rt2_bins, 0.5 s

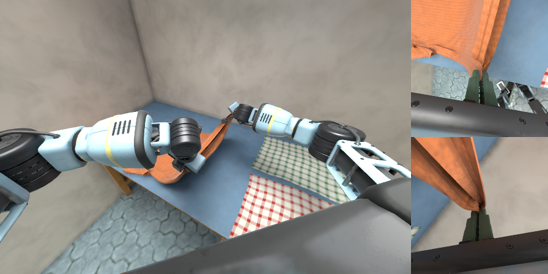R 728 -357 1043, 84 -22 -50, 53 50 68, 2. L 408 -30 1050, 33 2 -94, -70 -66 -26, 4. Base. Head -14 40. Camera 91 -21 1453, 74 -19 -64, -25 -97 0

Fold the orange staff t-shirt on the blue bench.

0 132 133 128 128 128 128 255 132 133 129 128 128 128 239 124 123 128 128 128
